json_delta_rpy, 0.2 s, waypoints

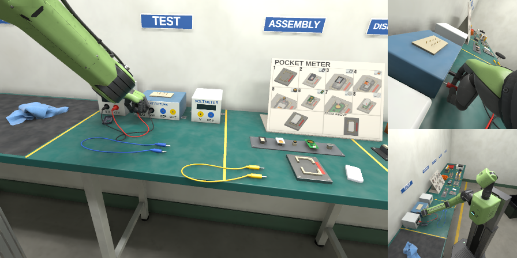R 362 -557 30, 8 -19 -98, -71 -70 8, 0, tips 17 36 106, 19 56 108, 7 45 62, -10 43 56. Base. Camera -421 -208 367, 69 -58 -44, -63 -78 3

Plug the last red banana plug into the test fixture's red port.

{"arm": {"position": {"x": 11.8, "y": -8.2, "z": 0.0}, "rotation": {"roll": -0.5, "pitch": 0.3, "yaw": -0.3}, "thumb": {"thumb_x": 2.4, "thumb_y": 20.0, "thumb_z": -11.1}, "index": {"index_x": 5.0, "index_y": -22.1, "index_z": -20.0}, "middle": {"middle_x": 0.0, "middle_y": 0.0, "middle_z": -0.1}, "ring": {"ring_x": 0.0, "ring_y": 0.0, "ring_z": -0.1}}, "base": {"forward": 0.1, "left": 0.0, "turn_left": 0.0}}
